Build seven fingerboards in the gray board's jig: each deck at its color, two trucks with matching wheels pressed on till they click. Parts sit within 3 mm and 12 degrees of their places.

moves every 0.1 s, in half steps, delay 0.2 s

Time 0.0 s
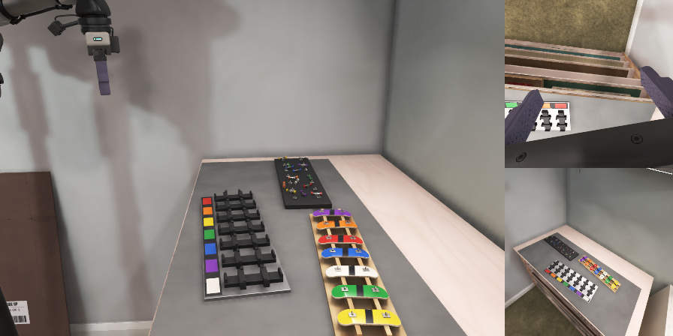C518 R411526476500600500461500592110e323490475

hold
B504502495
B515508481
B530515464
B543520449
B549523443
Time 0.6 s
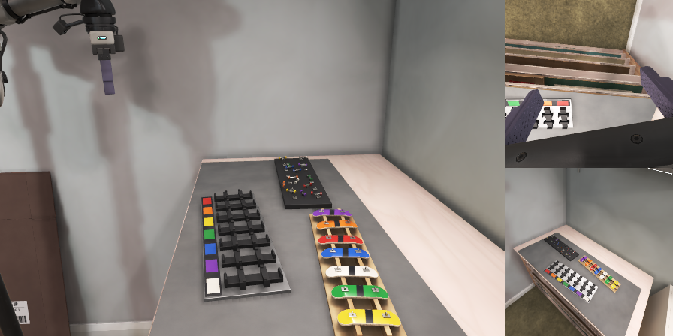C518 R416526475500600500465500594110e327490477

B548523443
B540519452
B528513466
B513506484
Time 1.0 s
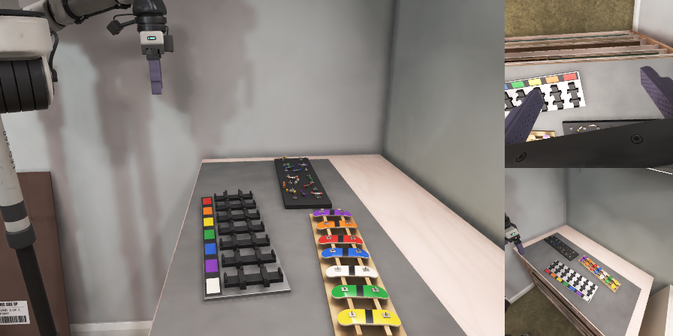C518 R445526475500600500480500598110e356490490

hold
hold
hold
hold
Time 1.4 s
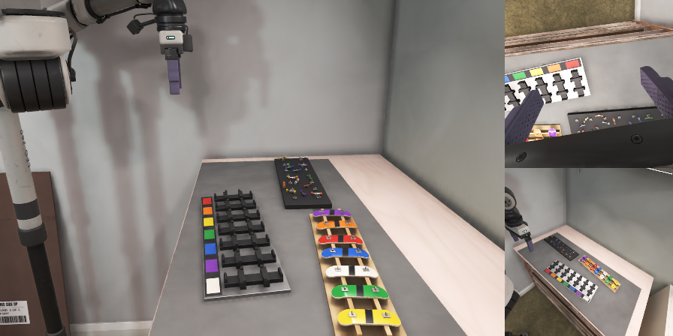C518 R453526474500600500484500599110e369490494

hold
hold
hold
B502505500
B506514500
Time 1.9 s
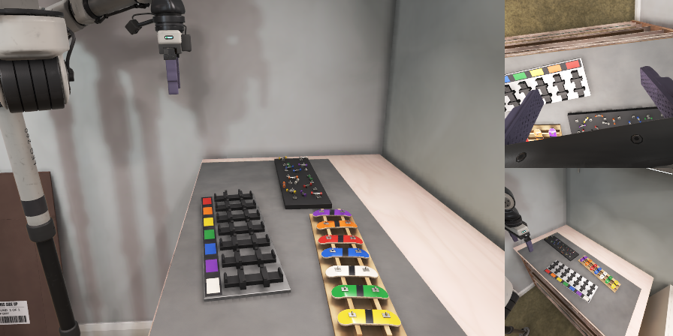C518 R453526474500600500484500599110e368490494

B509522500
B510525500
B508521500
B504511500
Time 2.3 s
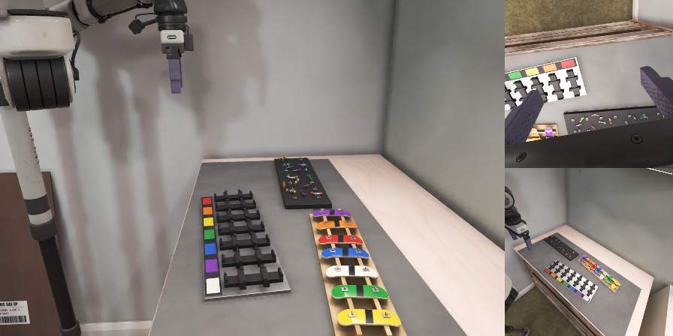C518 R454526479500600500484500599110e369490499

hold
hold
hold
hold
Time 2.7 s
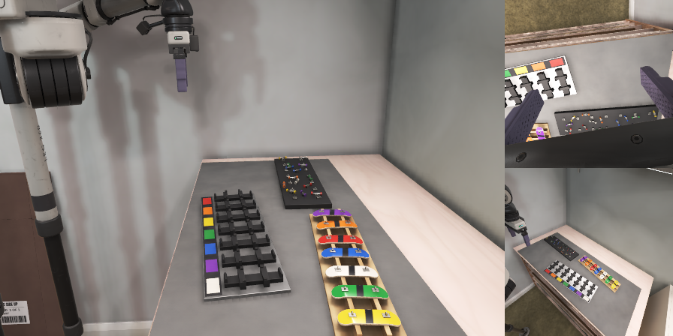C518 R455526485500600500484500599110e370490505

hold
hold
R508504496500484500460
R520510489500466500460
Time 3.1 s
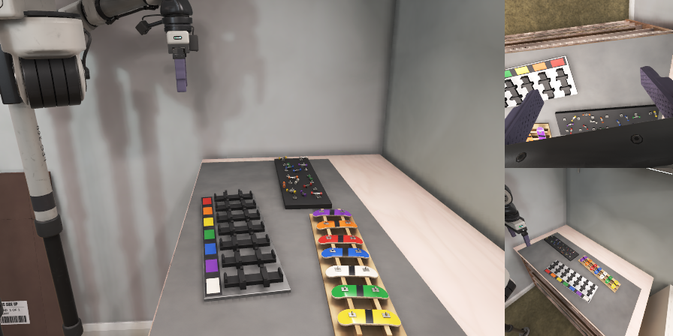C518 R455526484500600500484500599110e370490505

R535518479500448500460
R547524470500434500500
R564532461500428500460
R578540453500428500460e591474518
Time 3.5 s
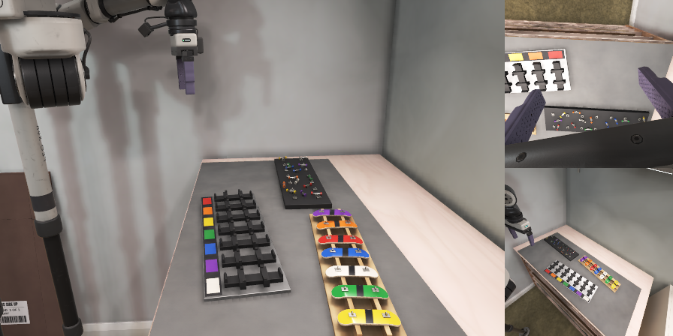C518 R459528482500600500463500593099e374486505

R584544449500428500467e609502528
R584544449500426498500e613520527
R584542449500426498500e615530521
R586542448500428498500e612518509
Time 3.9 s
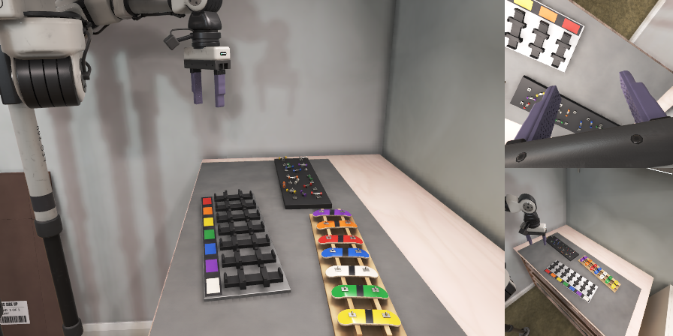C518 R474536473499600500422499562060e392480508

R586544448500428498500
R584542449500426498500e608508490
R584542449500426498500e608526488
R586544448498426498500e605522480
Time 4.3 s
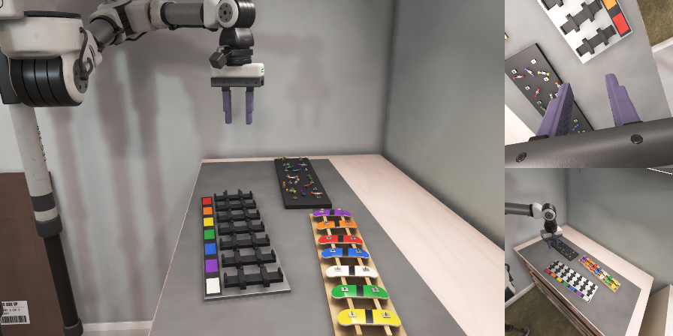C518 R492545462500600500401500514037e416483510

R586544450500428500500
R584542451500428500500
R584542449500426498500
R584542449500426498500
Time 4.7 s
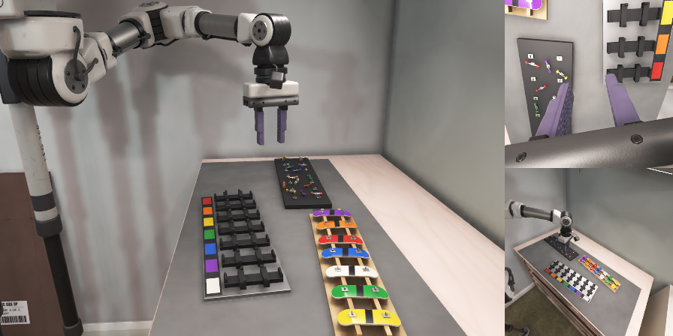C518 R510555452500600500408500462037e439486505

R584544451500428498500
R582546453500428498500
R568546459500426498500
R553544470500428498500
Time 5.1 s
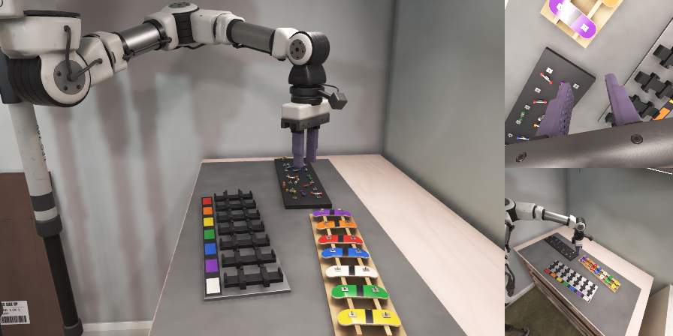C518 R528564441500600500439500420037e458489495

R533536483500440500500
R518528491500456500500
R506516496500474498500
R502504500
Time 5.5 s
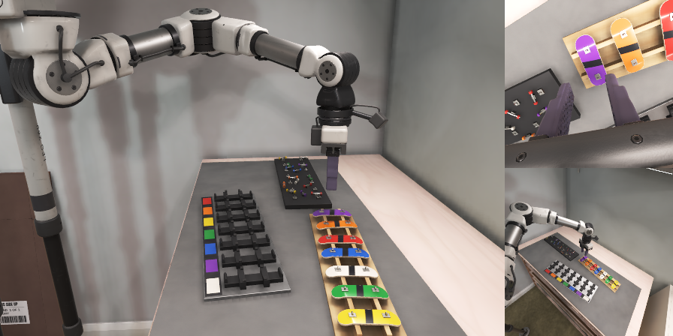C518 R540573434500600500485500401037e470493487

hold
hold
R498514496
R496528492
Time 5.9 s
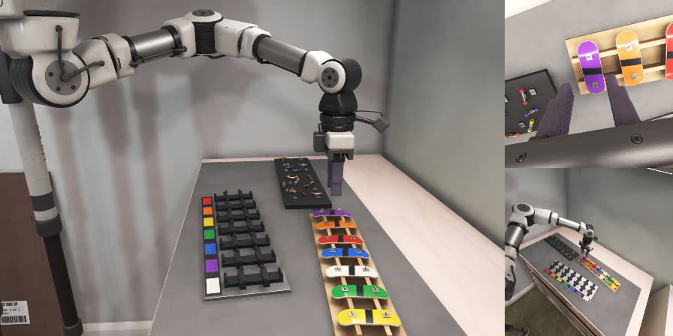C518 R540575434501600500496500400037e470494486

R498540494
R500542498
R500540500
R500534500
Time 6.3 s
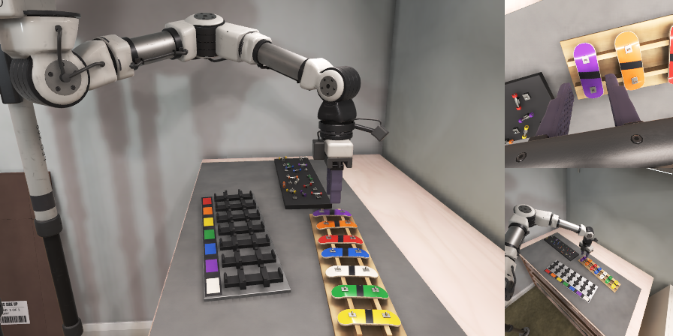C518 R540580433501600500496500400037e471496486

R500522500
R500514500500500500485
hold
R500502500
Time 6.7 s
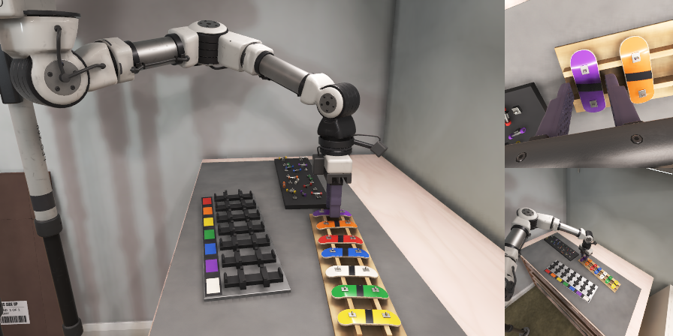C518 R540587433501600500496500400037e473500486

hold
hold
hold
R500498500500500500494
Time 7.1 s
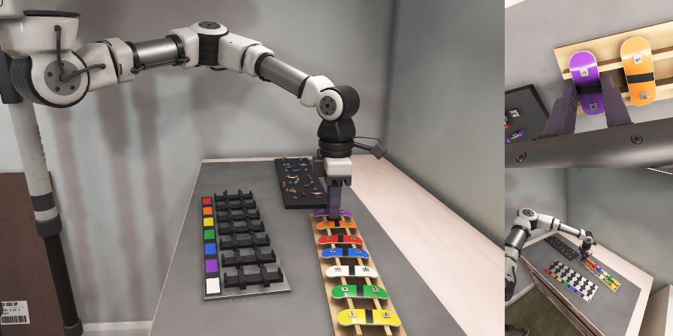C518 R540588433501600500496500400027e473500486

R500490500
R500476500
R496454498500498500500
R490434490500496500500
R465428467500494500500
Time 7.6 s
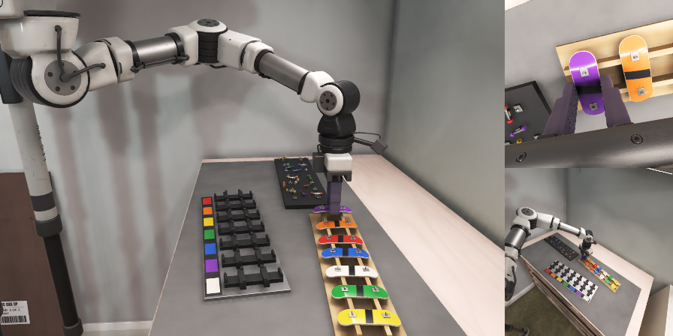C518 R540584433501600500496500400027e472499486

R438436443500492502500
R415460425500492502500
R406484416500492502500
R402498412500490502500
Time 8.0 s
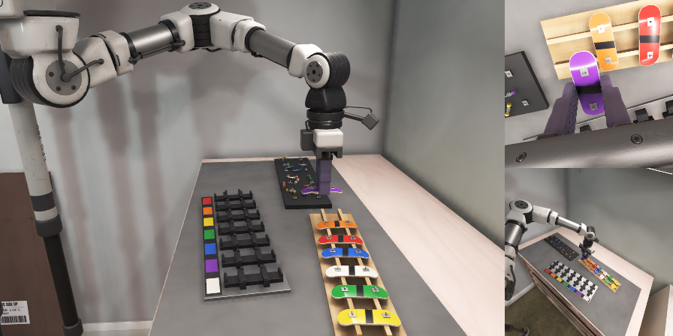C518 R528570422501600501502501400027e469487486

R402502412500490502500e515504485
R402504414500492500500e523524483
R409510418500492500500e531520473
R425522433500492502500
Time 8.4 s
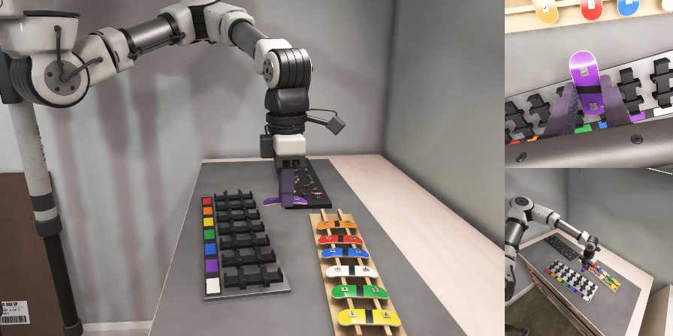C518 R510570406500600501508501400027e470485483

R448534452500492502500
R473536475498492500500
R490528490
R498516498
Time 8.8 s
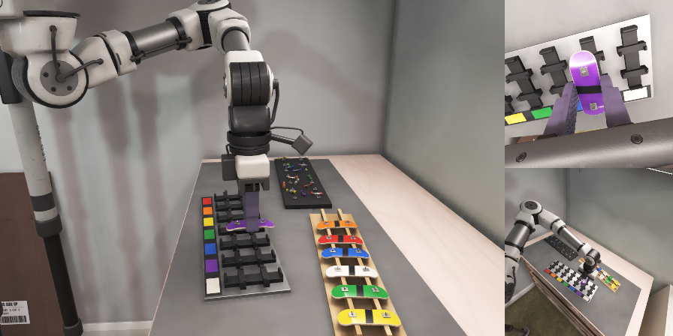C518 R496576393500600501514501401027e478489476

R500506500
hold
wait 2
R502512498
R502526498
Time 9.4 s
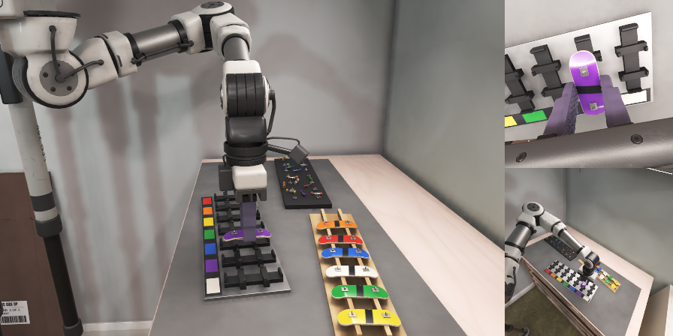C518 R496578393500600500515500401027e478490476

R502536498500500498500
R502536500
R500528500
R500518500
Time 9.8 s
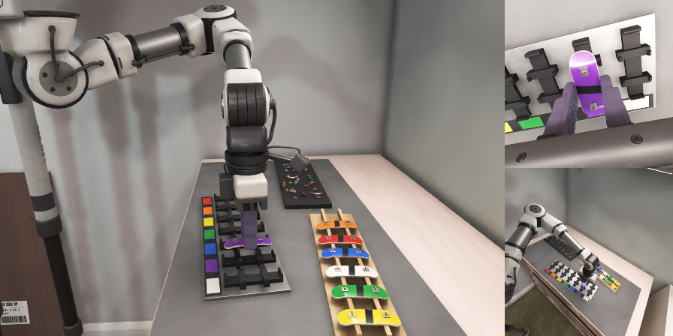C518 R496582392501600500515500401027e479493475

R500512500
R500510500
hold
hold
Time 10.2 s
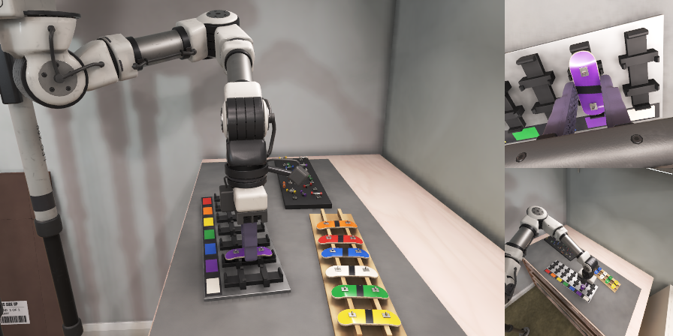C518 R496587392501600500515500401027e480495474

hold
R500500500500500500513
hold
hold
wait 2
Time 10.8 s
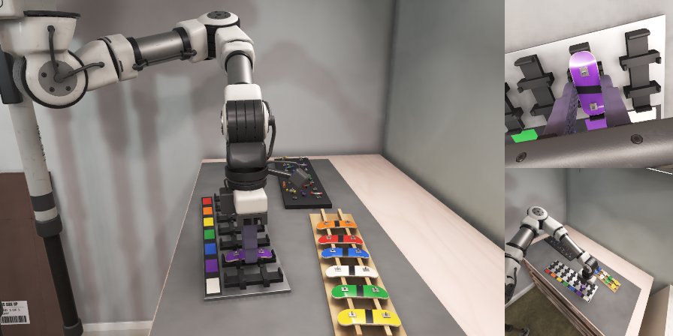C518 R496588392501600500515500401027e480496474

hold
R500492500
R500480500
R506460500500500500497
R514438499500504500500
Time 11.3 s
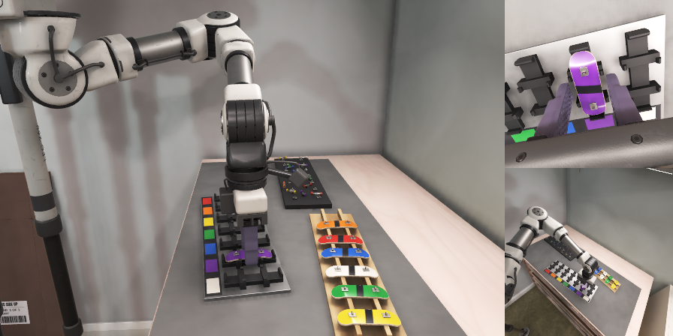C518 R496587392501600500515500401040e480495474

R544432500500508500500
R586440500500510500500
R618460499500512502500
R632482499502512502500
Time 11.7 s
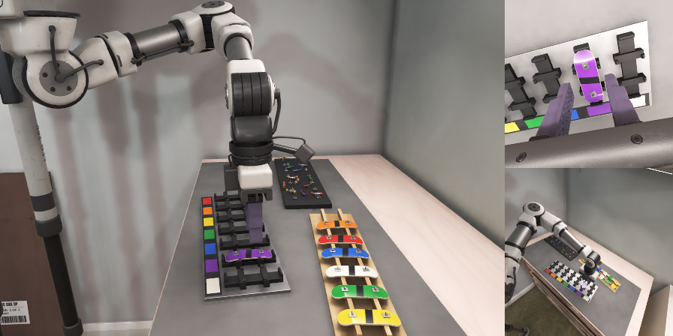C518 R500576392502600500512500401037e478490475

R624502501502512500500
R608514502500514498500
R580520501500512498500
R548526500502510498500
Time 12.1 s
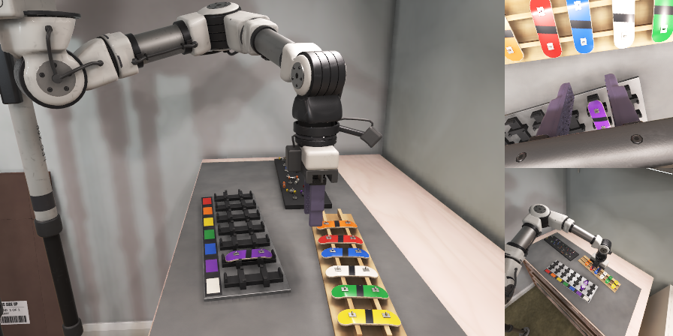C518 R526571392500600501503501400037e483492469

R522524499
R508512500500502498500
hold
R500500500
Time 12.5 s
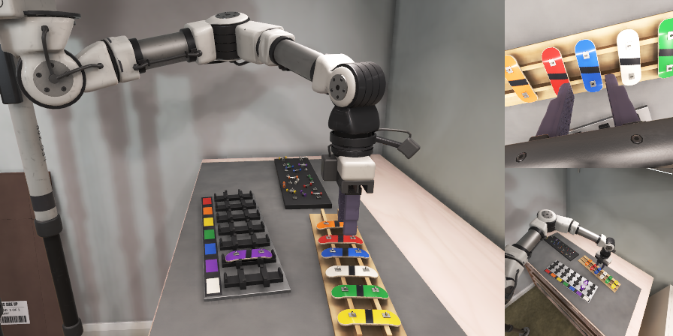C518 R538575392501600501496501400037e487497464

hold
R500508500
R498520500498500502500
R498532500
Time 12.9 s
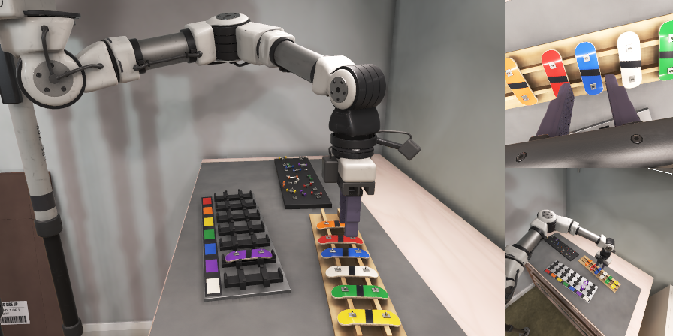C518 R538576393501600501496501400037e487497464

R498540500
R500540498
R500534500
R500526500
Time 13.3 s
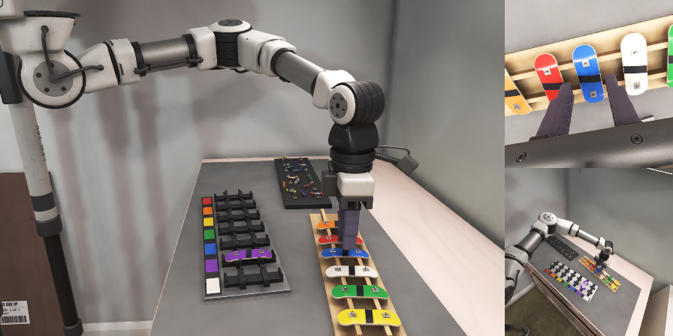C518 R538583393500600500496500400037e487500464

R500516500
R500510500500502500485
hold
hold
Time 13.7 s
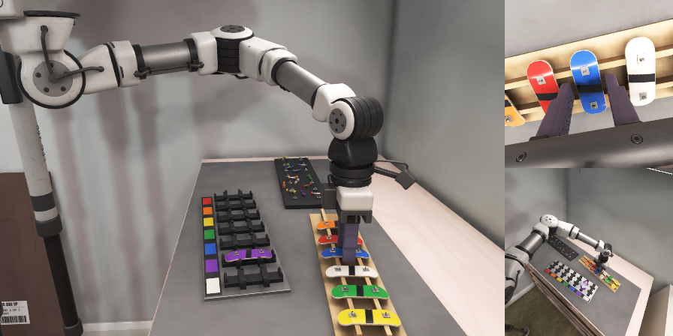C518 R538588393500600500496500400037e488503463

hold
hold
hold
hold
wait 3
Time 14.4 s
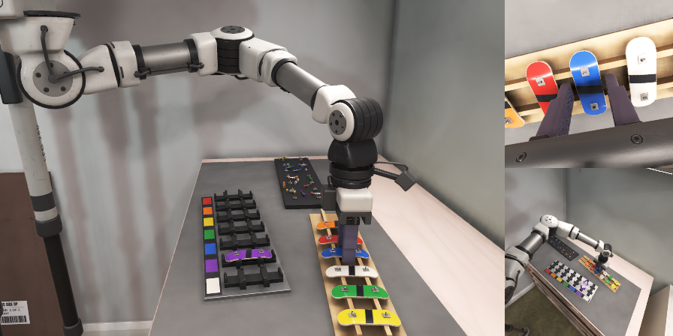C518 R538588393500600500495500400034e488504463

R500494500
R500484498500500500495
R496468500500498500500
R486450505500496500500
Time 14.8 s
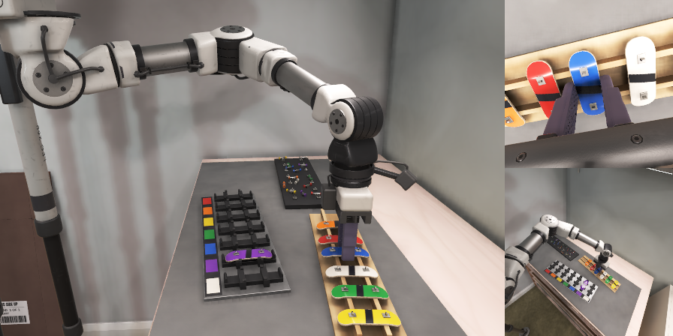C518 R538587393500600500495500400027e488504463

R461446514500494500500
R423460525500490500500
R397476534500488500500
R385490539500488500500
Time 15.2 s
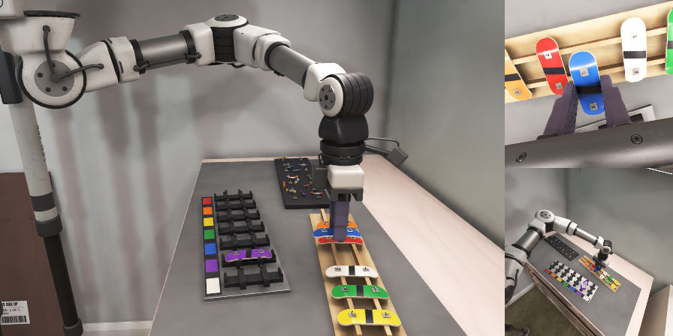C518 R532578394501600500499500400027e486498466

R383500539500490502500e449482562
R383508537500490502500
R399518532500490502500
R423530525500488502500
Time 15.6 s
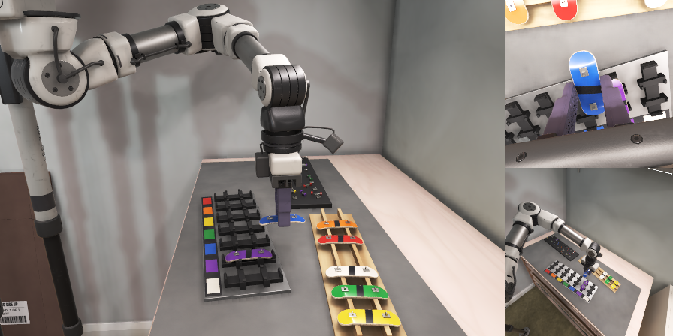C518 R508576402501600500507500400027e475491480

R453536514500490502500
R480532505500494500500
R496522500
R500510500
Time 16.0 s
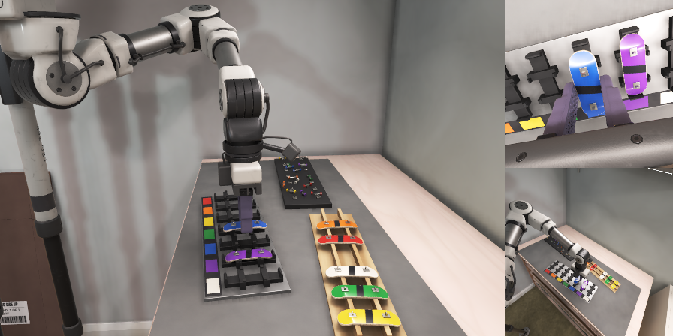C518 R494582406501600500514500401027e469491487

hold
hold
R500508500
R502516500
R502518500
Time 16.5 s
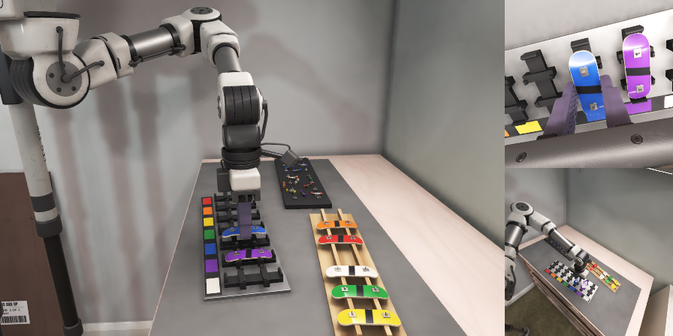C518 R494584406501600500515500401027e469492487

R500516500
R500512500
R500508500
R500504500
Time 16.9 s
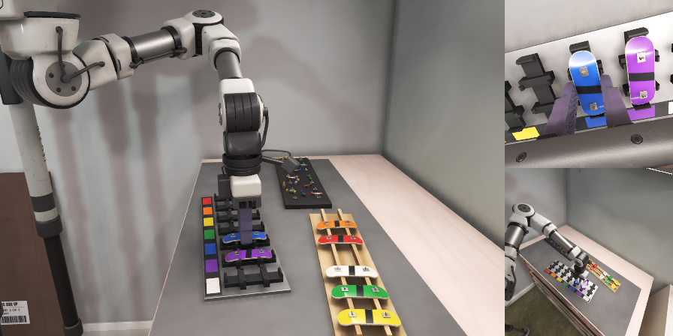C518 R494587406501600500515500401027e470494486

hold
hold
R500500500
hold
hold
hold
R500500500500500500513
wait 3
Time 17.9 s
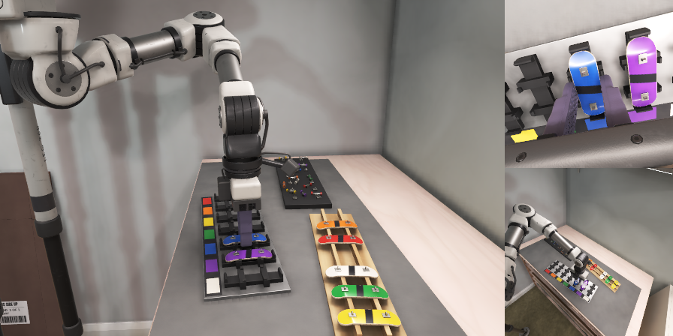C518 R494588406501600500515500401027e471495486

hold
hold
R500496500
R500488500
R502474500500500500497
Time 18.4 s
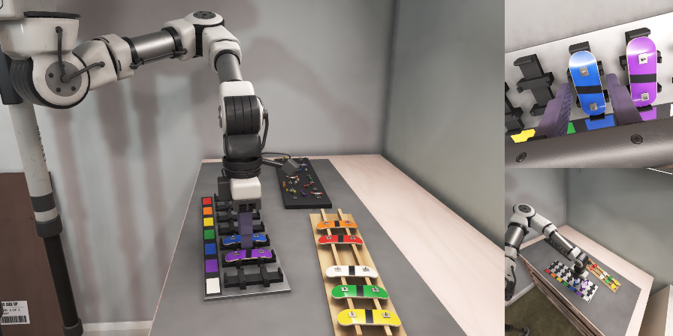C518 R494588406501600500515500401040e471495486

R510456500500502502500
R528448499500506502500
R562450497500508500500
R590464494500510500500
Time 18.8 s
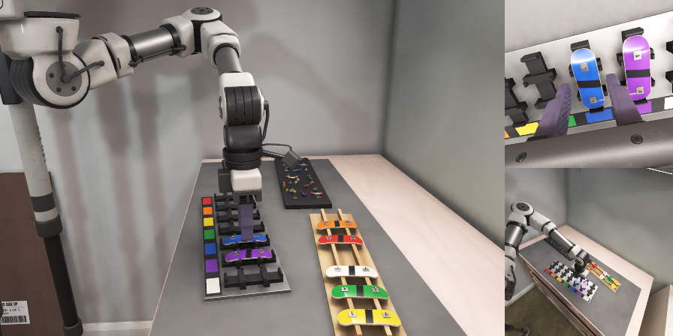C518 R495583406501600500514500401040e469492486

R604480494500510500500
R608496494500510500500
R608502494500510500500
R602506494500510498500
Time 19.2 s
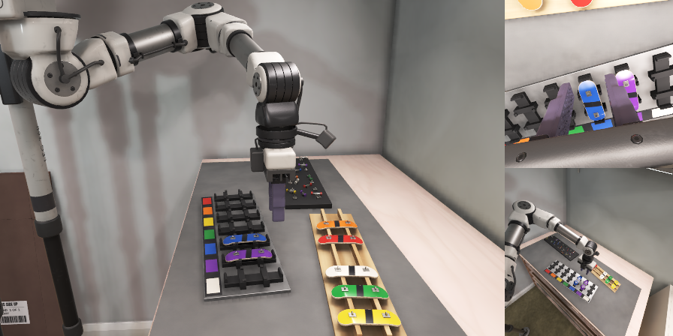C518 R511575405500600500507500400037e473490482

R588512494500510498500
R568518497500510498500
R540524498500508498500
R520522499
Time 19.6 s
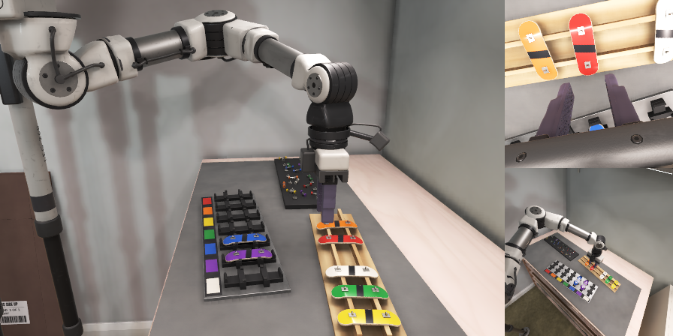C518 R532576404500600500500500400037e480495475

R506512500502502500500
hold
R500500500
hold
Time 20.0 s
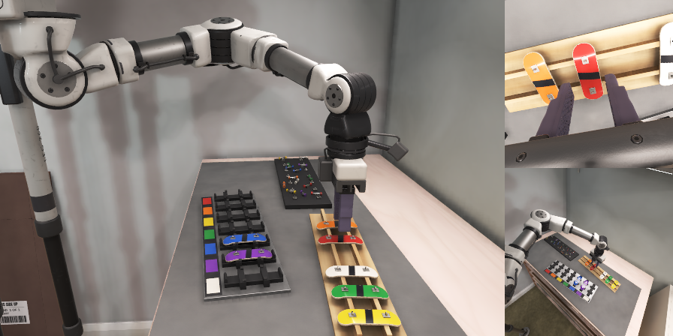C518 R538580404500600500496500400037e483499471

R500506500
R500518500
R500530500
R502532500
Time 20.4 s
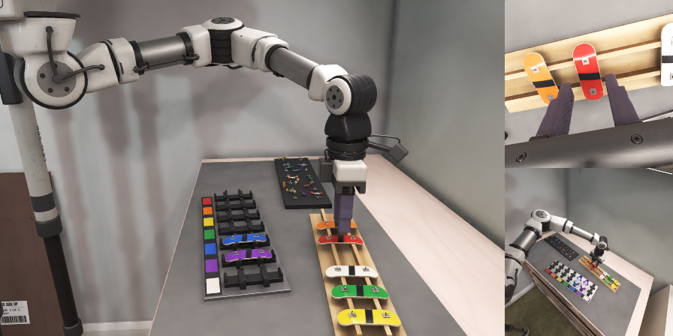C518 R538580404500600501496501400037e483499471

R500528500
R500522498
R500514500500502500485
R500506500
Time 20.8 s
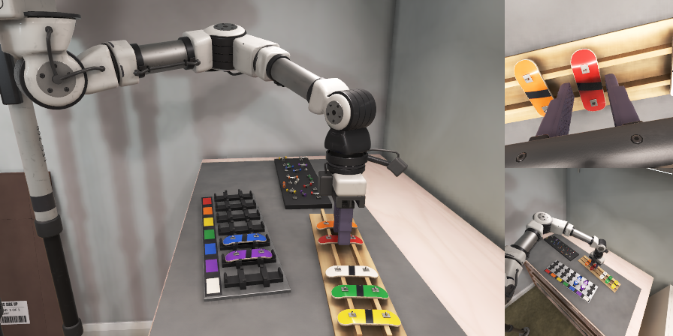C518 R538587404500600501496501400037e484502471

hold
hold
hold
hold
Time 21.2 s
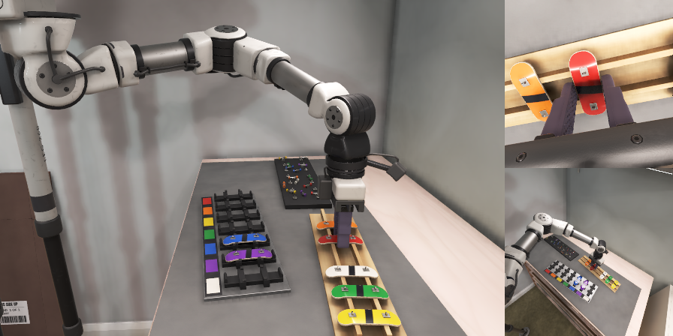C518 R538588404500600501495501400027e484503471

R500496500
R500486500500500500495
R496470504500498500500
R489452512
R473446531500496500500
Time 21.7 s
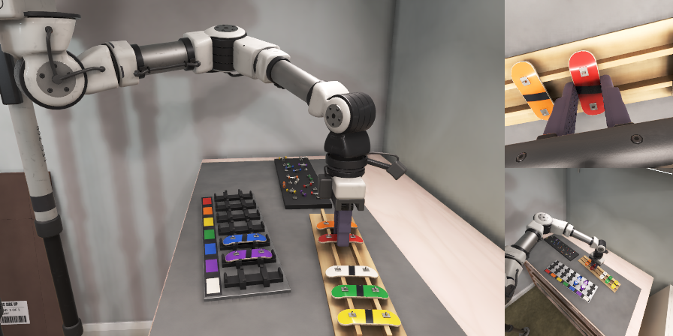C518 R538586404500600501495501400027e483501471

R446458560500494500500
R425476585500492500500
R414490596498492500500
R410496600500492502500
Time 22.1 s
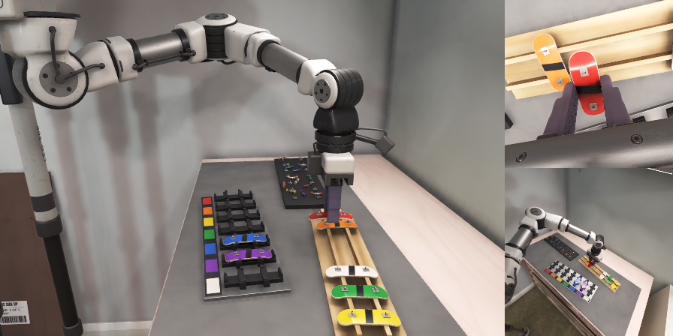C518 R532577411501600501498501400027e477495478

R410500600500492502500
R412500600500492502500
R412502600500492502500e381490567
R412502600500492500500
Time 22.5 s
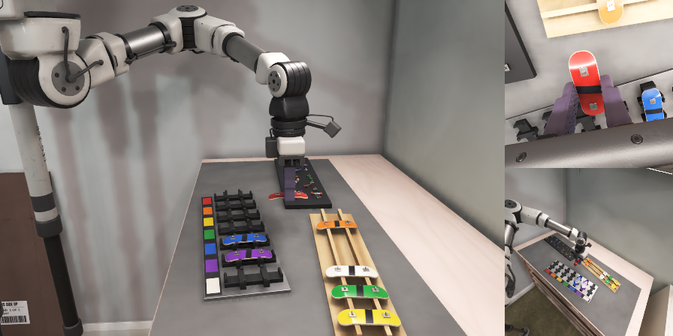C518 R514576431501600500504500400027e457490496

R412506598500492500500
R420512587500492502500
R439526567500492502500
R460536546500494500500
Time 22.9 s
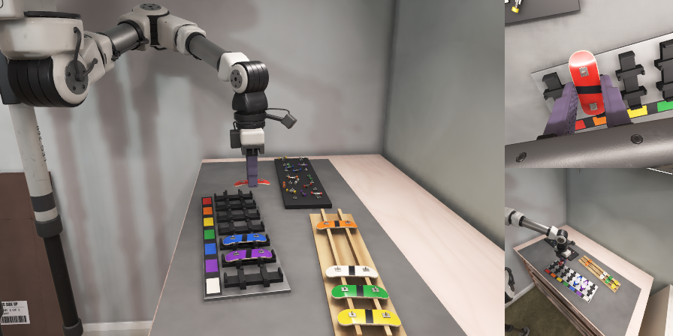C518 R495576452501600500510500400027e431487508

R481536523500496500500
R494526506
hold
hold
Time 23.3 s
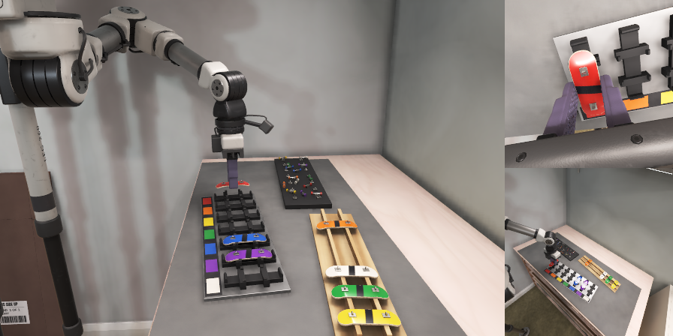C518 R485583462501600500514500401027e418490512

R500500500
hold
R500502500
R502508500502500500500
R502512500
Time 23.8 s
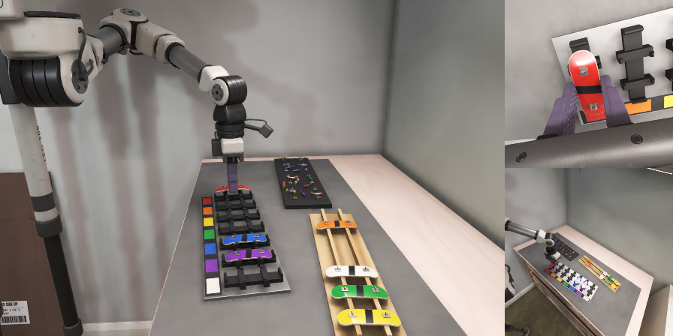C518 R485584462501600500514500401027e418490512

R502514500
R500514502
R500512500
R500508500
